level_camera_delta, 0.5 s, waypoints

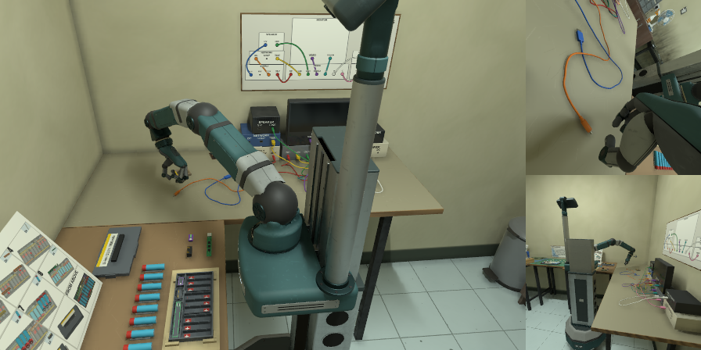R -325 748 1194, -26 93 -26, 92 16 -35, 9, tips 17 29 106, 18 63 107, 6 44 74. Base. Camera 1633, 1 51 86, 100 -2 0

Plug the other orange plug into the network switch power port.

R500506504503527475499t500501499i500501500m500500501 B500500500
